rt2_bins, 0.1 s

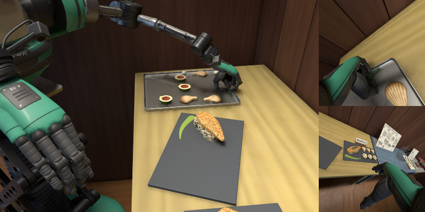R 466 -182 226, 0 0 -100, 100 0 0, 96, tips 15 -12 123, 21 106 124, 4 106 125, -13 107 122, -28 104 102. L 500 544 11, -1 0 -100, -74 -67 1, 13, tips 17 -27 106, 18 -66 107, 6 -43 74, -10 -40 66, -21 -39 60. Base. Camera 773 -359 504, -47 72 -51, 85 52 -4

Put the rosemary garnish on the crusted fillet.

0 128 128 128 128 128 128 0 128 128 128 128 128 128 128 128 128 128 128 128 128 128 128 127 127 126 128 127 126 226 128 126 128 128 129 128 128 128 128 128 128 128 128 128 128 128 128 128
